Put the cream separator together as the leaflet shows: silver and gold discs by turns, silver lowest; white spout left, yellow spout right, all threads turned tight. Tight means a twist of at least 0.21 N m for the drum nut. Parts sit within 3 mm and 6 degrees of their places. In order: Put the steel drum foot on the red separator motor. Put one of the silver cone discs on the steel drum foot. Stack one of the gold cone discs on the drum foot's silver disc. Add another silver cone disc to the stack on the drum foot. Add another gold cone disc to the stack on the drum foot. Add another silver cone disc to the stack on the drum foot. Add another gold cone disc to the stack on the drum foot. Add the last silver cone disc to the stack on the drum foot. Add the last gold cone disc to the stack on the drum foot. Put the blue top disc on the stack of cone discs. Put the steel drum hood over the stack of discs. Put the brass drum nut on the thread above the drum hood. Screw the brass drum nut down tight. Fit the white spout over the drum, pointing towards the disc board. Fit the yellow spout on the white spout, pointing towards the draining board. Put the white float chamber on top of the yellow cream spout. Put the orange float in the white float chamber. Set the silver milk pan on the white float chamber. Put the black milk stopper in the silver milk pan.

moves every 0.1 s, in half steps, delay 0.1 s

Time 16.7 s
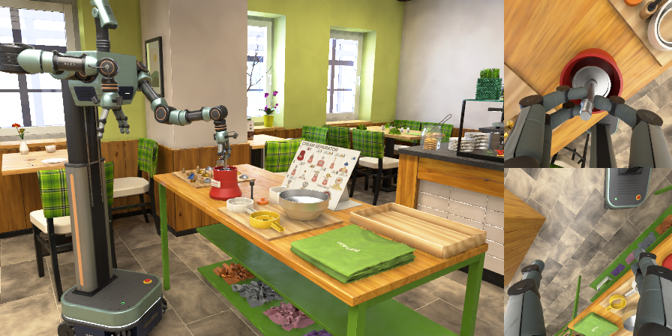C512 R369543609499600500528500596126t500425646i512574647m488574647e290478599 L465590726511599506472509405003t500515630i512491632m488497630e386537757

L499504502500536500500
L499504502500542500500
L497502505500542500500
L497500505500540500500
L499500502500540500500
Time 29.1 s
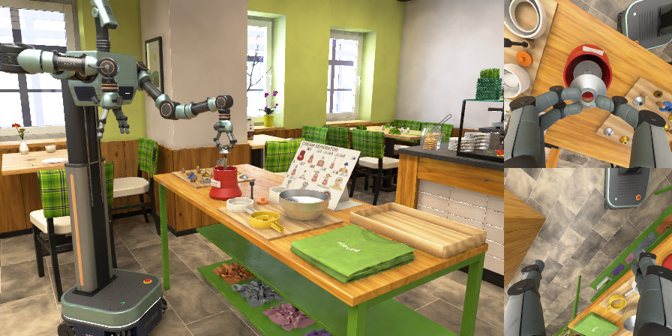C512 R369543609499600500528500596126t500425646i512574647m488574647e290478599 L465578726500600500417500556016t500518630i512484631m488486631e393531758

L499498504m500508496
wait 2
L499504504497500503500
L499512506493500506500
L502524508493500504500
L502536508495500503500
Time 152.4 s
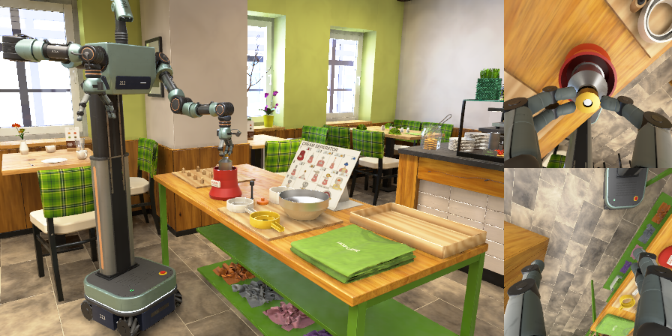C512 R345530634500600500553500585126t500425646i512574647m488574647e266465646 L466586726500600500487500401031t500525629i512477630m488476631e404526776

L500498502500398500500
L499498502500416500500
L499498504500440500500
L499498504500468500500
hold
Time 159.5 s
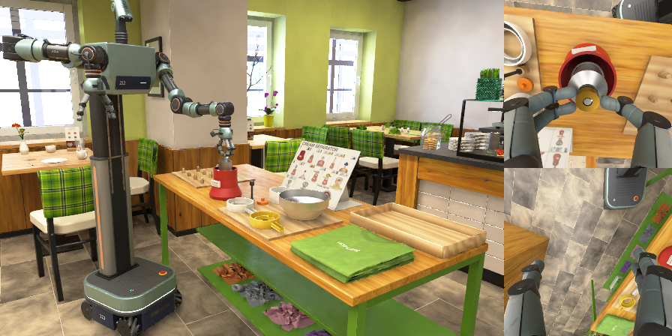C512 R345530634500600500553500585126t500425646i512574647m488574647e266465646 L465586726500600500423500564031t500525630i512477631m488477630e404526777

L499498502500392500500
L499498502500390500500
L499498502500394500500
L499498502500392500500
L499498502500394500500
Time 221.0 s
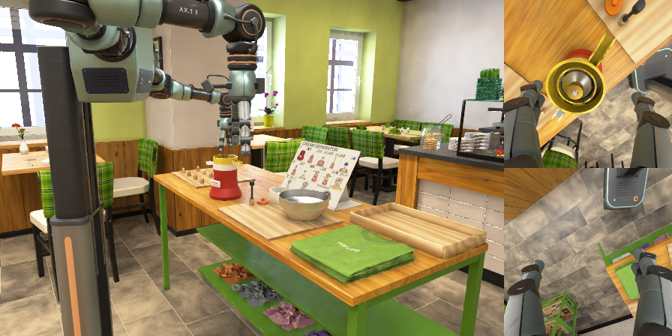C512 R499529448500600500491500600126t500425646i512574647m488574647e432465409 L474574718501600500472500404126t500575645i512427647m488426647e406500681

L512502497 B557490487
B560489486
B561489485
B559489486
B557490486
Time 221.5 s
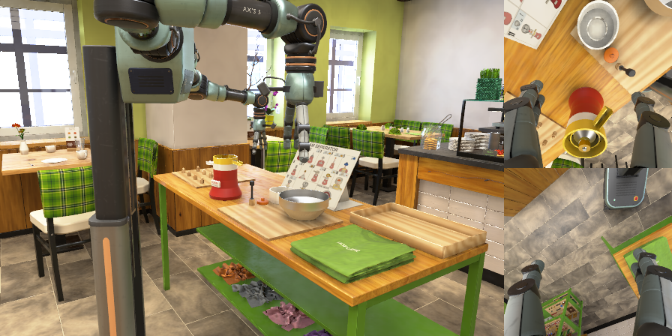C512 R528530439499600500496500600126t500425646i512574647m488574647e456465404 L516575710500600500468500405126t500575645i512427647m488426647e445501677

B549491488
B540492490
B531494493
B519497496
hold
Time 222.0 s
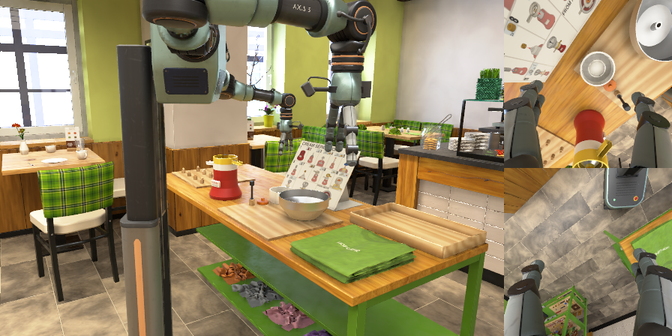C512 R545530433499600500499500600126t500425646i512574647m488574647e471465401 L541575704500600500465500407126t500575645i512427647m488426647e468500673

hold
hold
hold
hold
hold
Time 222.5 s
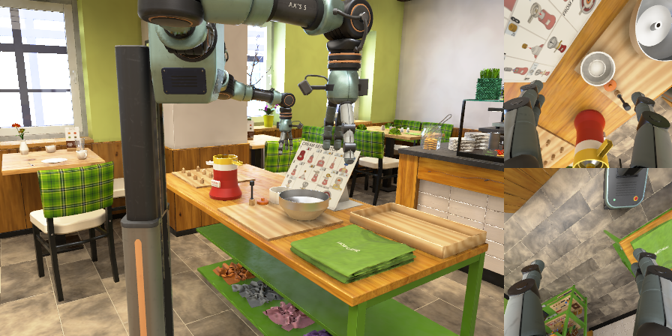C512 R543529433500600500499500600126t500425646i512574647m488574647e471465401 L540574704500600500464500407126t500575645i512427647m488426647e468501673

hold
hold
hold
hold
L492490494
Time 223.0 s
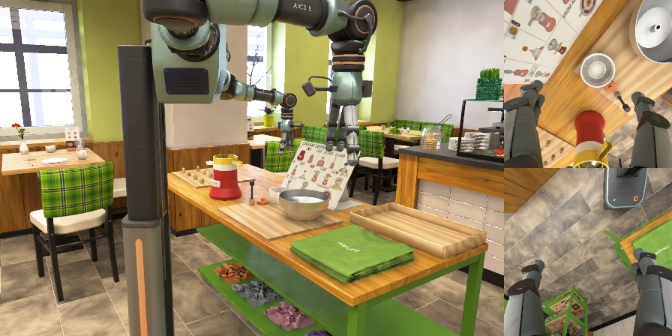C512 R543529433499600500499500600126t500425646i512574647m488574647e471465401 L540575704500600500465500407126t500575645i512427647m488426647e468500673

L493488487
L490518482
L489558478
L487586480
L488598484
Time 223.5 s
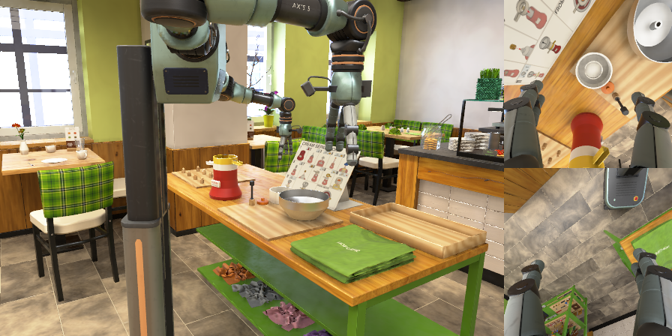C512 R543529433499600500499500600126t500425646i512574647m488574647e471465401 L538584700500600500464500407126t500575645i512427647m488426647e467505671

L488608484
L491604486
L493594487
L494582491
L497560495
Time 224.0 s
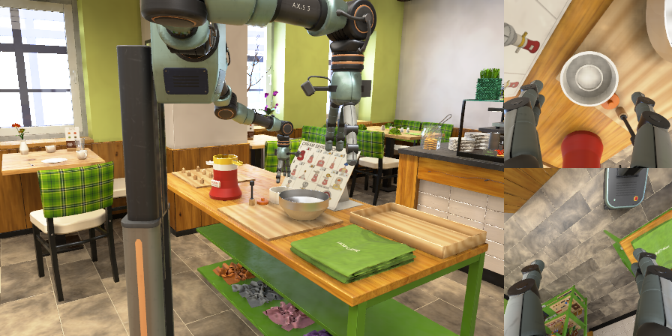C512 R543529433499600500499500600126t500425646i512574647m488574647e471465401 L536610697500600499464499407126t500575645i512427647m488426647e473522659

L498536499
L498516500
hold
hold
hold
hold
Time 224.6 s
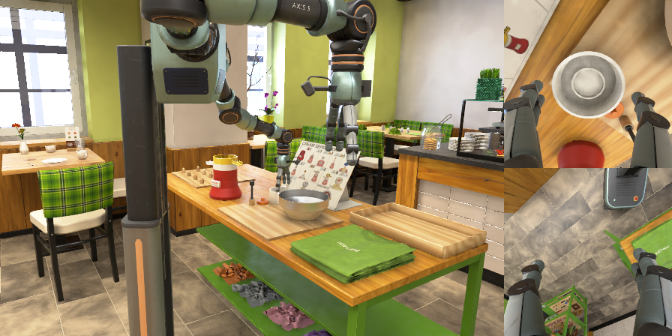C512 R543529433499600500499500600126t500425646i512574647m488574647e471465401 L536615697500600500464500407126t500575645i512427647m488426647e476524657

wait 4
L498504499
L498512499
L498526499
L498532499
L498530499
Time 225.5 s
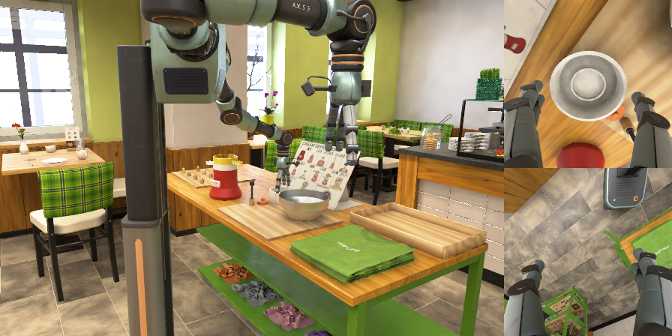C512 R543529433499600500499500600126t500425646i512574647m488574647e471465401 L536619696500600500464500407126t500575645i512427647m488426647e479525654

L498520499
L498508499
hold
L498498500
hold
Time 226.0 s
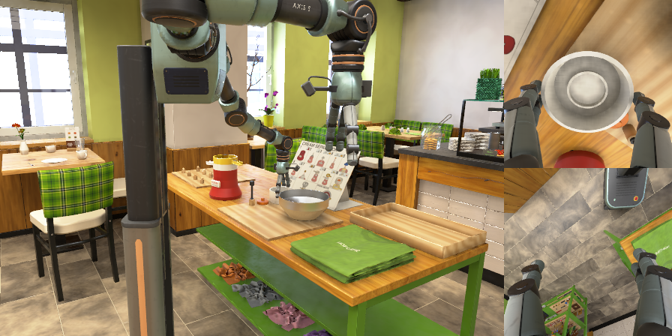C512 R543529433499600500499500600126t500425646i512574647m488574647e471465401 L536623696500600500464500407126t500575645i512427647m488426647e481526653

hold
L500500500t500495500i500504500m500504500
L500502500t500488500i500511500m500512500
L498502500t500495502i500503501m500504501
Lt500502500i500500499m500500499
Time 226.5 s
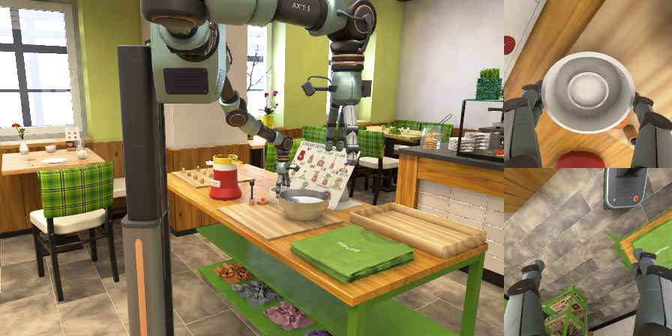C512 R543529433499600500499500600126t500425646i512574647m488574647e471465401 L536624696500600500464500407118t500568646i512433647m488433647e482526653

Lt500495502i500504501m500504501
Lt500485503i500512502m500513502
L498494499t500476503i500518503m500519503
L498490500t500477503i500518503
L498482500t500477502i500519503m500520503
L500470502
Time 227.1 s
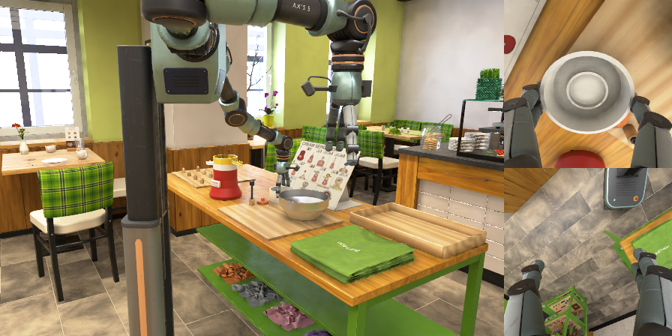C512 R543529433499600500499500600126t500425646i512574647m488574647e471465401 L536622697500600500464500407114t500565647i512434647m488434647e481526653

L501448506
L504426509
L507410513
L512402516
L514394517
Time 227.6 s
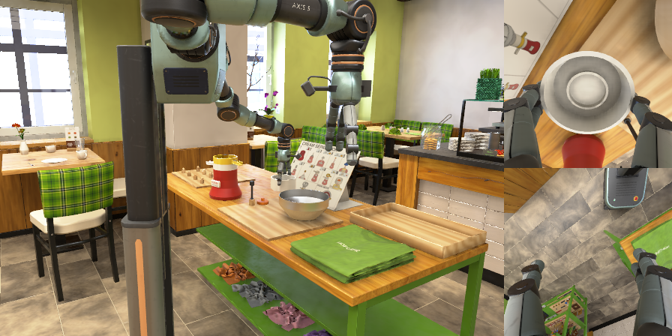C512 R543529433499600500499500600126t500425646i512574647m488574647e471465401 L538601700500600500464500407114t500565646i512434647m488434647e473519662

L512396518
L515394519
L512396518
L514394517
L513398520
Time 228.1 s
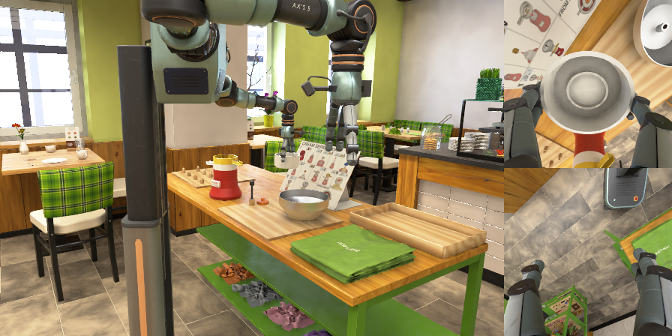C512 R543529433499600500499500600126t500425646i512574647m488574647e471465401 L542576704500600500464500407114t500565646i512434647m488434647e471504671

L518418525
L524436531
L523466529
L518486523
L509498510
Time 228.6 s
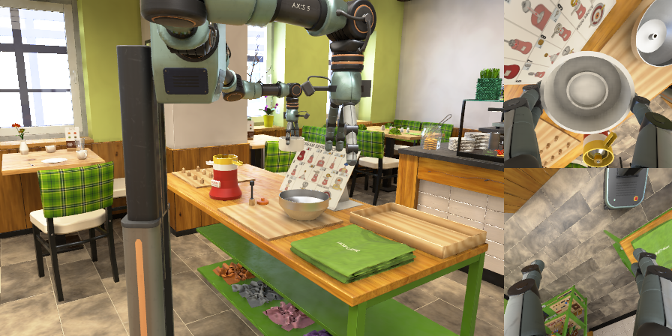C512 R543529433499600500499500600126t500425646i512574647m488574647e471465401 L548563711500600500465500407114t500565646i512434647m488434647e479502671

hold
hold
hold
hold
B500500501
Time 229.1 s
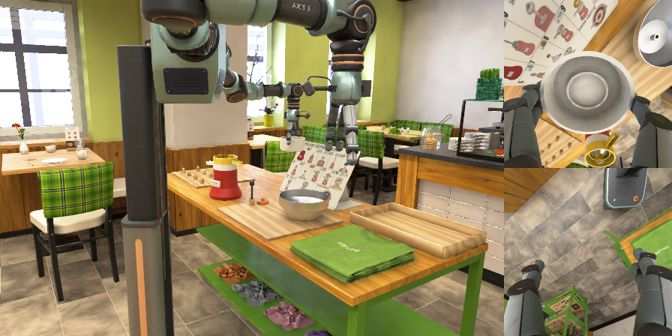C512 R543529433500600500499500600126t500425646i512574647m488574647e471465401 L548563712500600500464500407114t500565646i512434647m488434647e480503670

B502498507
B505495520
B509491535
B512488547
B515485559
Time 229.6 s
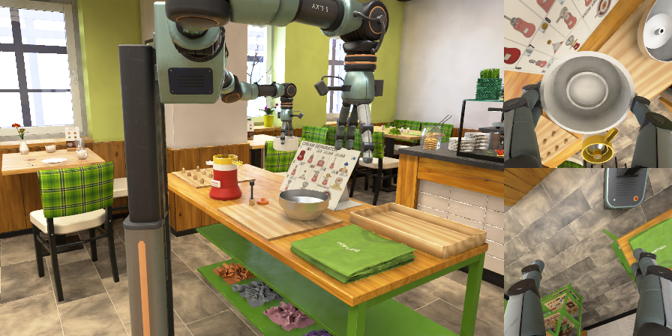C512 R559529441500600500488500599126t500425646i512574647m488574647e487465400 L532563718500600500475500403114t500565646i512434647m488434647e472503670

B517483567
B519482572
B520481577
B520481577
B518482572
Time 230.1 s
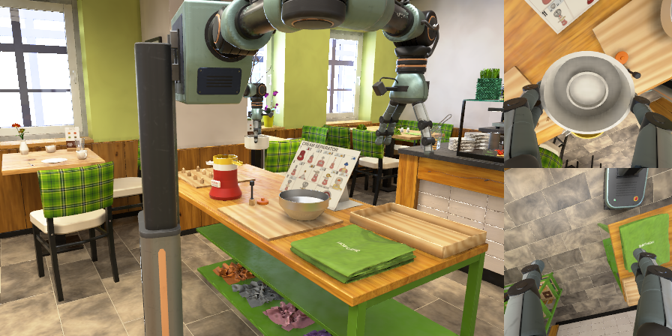C512 R589529462499600500465500594126t500425646i512574647m488574647e532465407 L497563726500600500499500400114t500565646i512434647m488434647e447503664

B517484568
B514487556
B511489545
B508491533
B504495518
